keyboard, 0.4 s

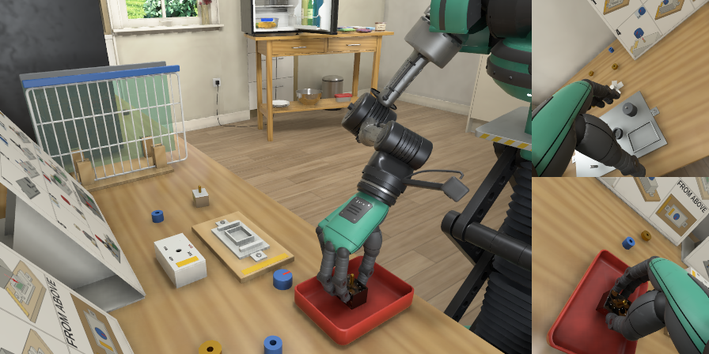R 120 390 469, 2 100 -1, -84 1 -54, 25, tips 15 25 124, 24 65 126, 6 65 126, -10 43 56, -22 41 51. L 318 211 231, 0 100 0, 83 0 56, 96, tips 15 12 123, 21 -106 124, 4 -106 125, -13 -107 122, -28 -104 102. Base. Camera 420, -1 41 91, 100 2 0

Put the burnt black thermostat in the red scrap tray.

R> z3 thumb -1 -17 4 index 1 8 2 middle 0 9 3
